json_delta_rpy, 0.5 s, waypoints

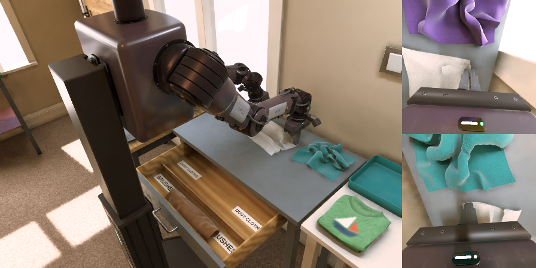R 615 -112 815, 2 0 -100, -100 0 -2, 0. L 646 116 824, 25 0 -97, 97 0 25, 3. Base. Camera -241 -682 1613, 45 67 -59, 79 -61 -10

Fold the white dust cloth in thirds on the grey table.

{"right": {"position": {"x": 1.1, "y": -0.5, "z": 13.7}, "rotation": {"roll": 0.0, "pitch": 1.1, "yaw": 0.0}}, "left": {"position": {"x": -0.1, "y": 0.5, "z": 0.2}, "grip": 0.03}, "base": {"forward": -0.1, "left": -0.1, "turn_left": 0.0}}
